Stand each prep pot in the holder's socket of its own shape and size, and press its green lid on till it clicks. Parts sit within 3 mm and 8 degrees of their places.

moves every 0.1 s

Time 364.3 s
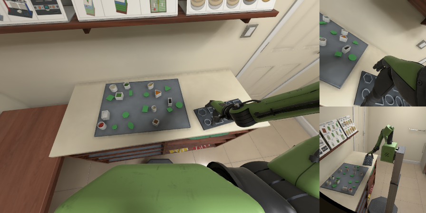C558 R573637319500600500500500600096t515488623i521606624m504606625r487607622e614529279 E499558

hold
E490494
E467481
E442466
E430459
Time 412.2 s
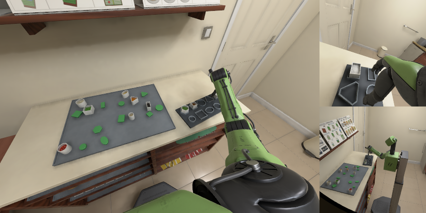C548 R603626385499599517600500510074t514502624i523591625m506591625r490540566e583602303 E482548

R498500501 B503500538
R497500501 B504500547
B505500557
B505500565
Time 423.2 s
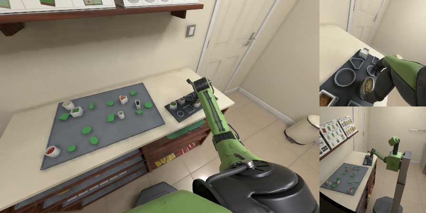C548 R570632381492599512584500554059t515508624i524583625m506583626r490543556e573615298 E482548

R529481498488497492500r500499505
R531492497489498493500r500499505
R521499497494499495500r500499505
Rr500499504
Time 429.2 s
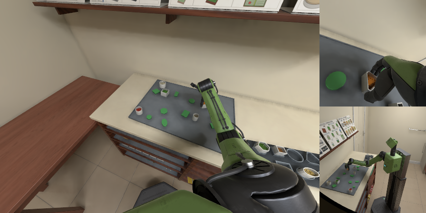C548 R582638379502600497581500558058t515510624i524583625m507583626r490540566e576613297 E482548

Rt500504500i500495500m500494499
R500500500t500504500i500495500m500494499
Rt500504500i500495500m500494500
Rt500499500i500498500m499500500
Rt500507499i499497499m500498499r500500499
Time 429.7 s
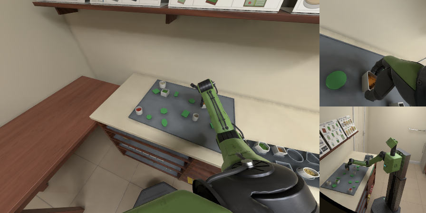C548 R582639379502600497581500558048t515513624i524576625m506577625r490540566e576613297 E482548

Rt501516498i499494499m500494498r500500497
R500498500t502522497i499491499m500491498
R500487500i499491499r500500497
R499474502t501521496i499488498m499489497r500500497
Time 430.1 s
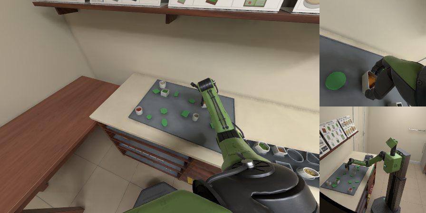C548 R582636379503600496581500558045t515517624i524577625m506577625r490540563e576613297 E482548

R498464510500496499500t501520496
R497462519500491499500r500500497
R495473532500487499500
R493487542500484500500r500501497
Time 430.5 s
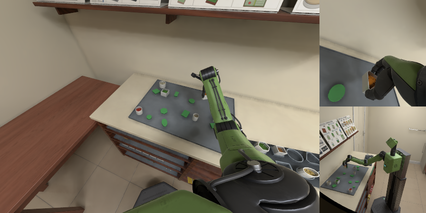C548 R581624389504600497573500569045t515516624i524576625m506576625r490540559e574607306 E482548

R493497548500483501500
R492499549500483501500
R493500545501484500500i499489498r500501498
R493500538501486500500
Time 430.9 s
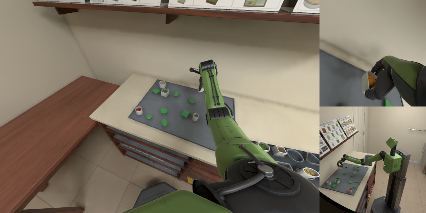C548 R579623408504600497555501584045t515516624i524576625m506576625r490542557e565597316 E482548

R496500523501492500500
R498500509501497500500
hold
hold
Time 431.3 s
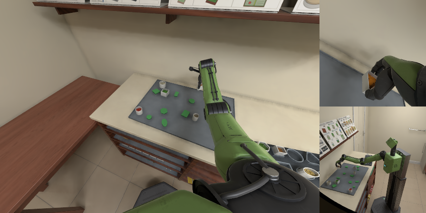C548 R578623412503600497551501586045t515516624i524576625m506576625r490542556e562593320 E482548

hold
B499500494
B497500484
B495500471
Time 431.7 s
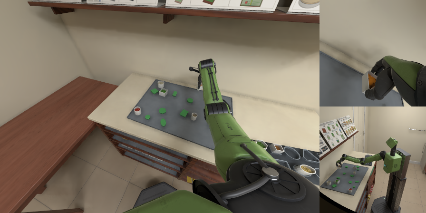C548 R578624412504600498551500586045t515516624i524576625m506576625r490542556e563593319 E482548

R502498498 B493500459
B491500448
R501499499 B489501438
R501500499 B487501431
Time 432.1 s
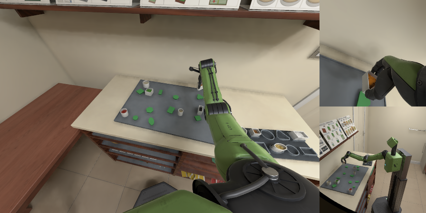C548 R578623412504600498551500586045t515516624i524576625m506576625r490542556e560593322 E482548

B486501425
R501499499t500520496r500501500 B486501421
B486501417
B485501417
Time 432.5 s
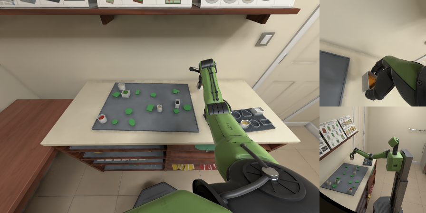C548 R578624412504600498551500586045t514516624i524576625m506576625r490543556e563593320 E482548

B485501419
B486501422
B487501425
B488501433
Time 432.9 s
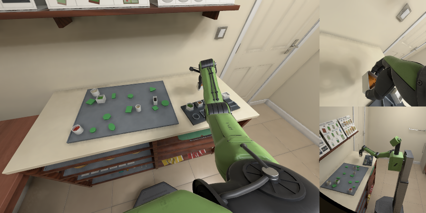C548 R578623412504600498551500586045t514516624i524576625m506576625r490543556e562593320 E482548

B489501442
R499499500 B491501452
R498499500 B493500463
B496500474
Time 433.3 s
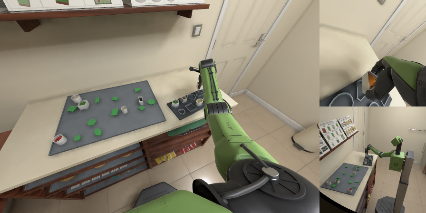C548 R578623412503600498551500586045t514516624i524576625m506576625r490543556e561593321 E482548

R498500500 B498500486
R498500500
hold
hold
